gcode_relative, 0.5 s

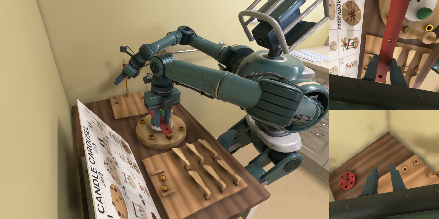R 660 -212 988, 71 -13 -69, -18 -98 0, 26. L 487 140 985, 0 0 -100, -96 -29 0, 25. Base. Camera 563 660 1388, -13 -82 -55, -99 15 2

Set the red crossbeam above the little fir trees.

T2 G91 G1 X-12.4 Y-92.8 Z46.7 A-0.2 B-0.3 C-0.4 S18.9
